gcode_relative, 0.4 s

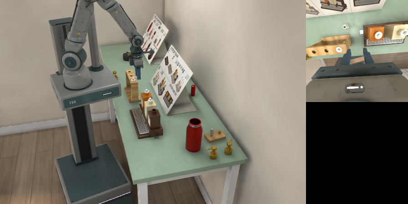R 156 332 215, 0 1 -100, 98 -22 0, 38. Base. Camera 1642 -283 1077, -76 36 -55, 44 90 -1

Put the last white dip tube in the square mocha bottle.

G91 G1 X-69.3 Y3.4 Z-20.7 A-0.1 B0.1 C0.0 S37.7
